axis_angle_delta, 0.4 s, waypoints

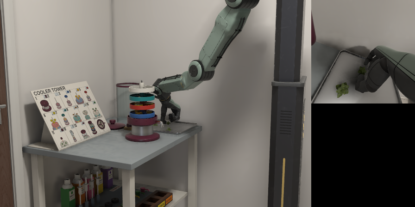R 555 -434 9, 10 -4 -99, -36 -93 0, 24, tips 22 26 129, 22 86 130, 8 52 89, -13 49 79. Camera -238 1842 548, 35 -92 -17, -93 -36 -1

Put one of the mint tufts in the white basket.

position: 0.0 0.1 -0.4; rotation: -0.35 -0.93 0.13 0.3; gripper: 2.5; thumb: 0.0 0.0 0.0; index: 0.0 0.0 0.0; middle: 0.0 0.1 -0.1; ring: 0.0 -0.1 -0.1
